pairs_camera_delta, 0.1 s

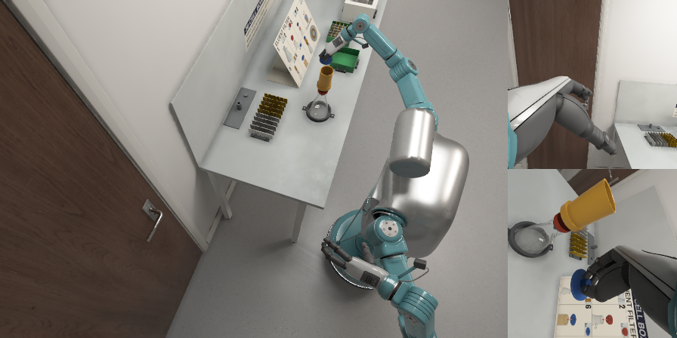R 348 -537 1622, -15 12 98, -86 47 -19, 10, tips 15 32 124, 24 57 125, 6 57 125. L 252 207 929, -19 -46 87, 95 12 27, 96, tips 15 12 123, 21 -106 124, 4 -106 125. Base. Camera 2262, -5 -45 -89

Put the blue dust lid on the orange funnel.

R: position x=-8 y=+2 z=-55 rotation rx=-0.2 ry=-0.1 rz=+0.0 grip=-10 thumb thumb_x=+0 thumb_y=+9 thumb_z=-3 index index_x=-1 index_y=-5 index_z=-2 middle middle_x=+0 middle_y=-5 middle_z=-2 | L: position x=+0 y=+0 z=+0 | base forward=+0 left=+0 turn_left=+0.0
